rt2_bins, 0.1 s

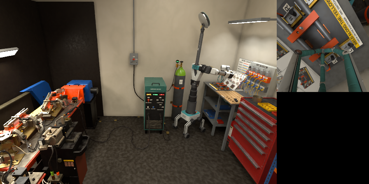R 589 -75 924, 0 0 -100, 14 99 0, 10, tips 0 -10 198, 10 6 198, -11 5 198. Base. Camera -2081 -1893 1830, 43 83 -36, 89 -46 0

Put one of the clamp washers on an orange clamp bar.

0 128 128 128 128 128 128 222 128 124 129 132 130 129 124 130 129 128 128 128
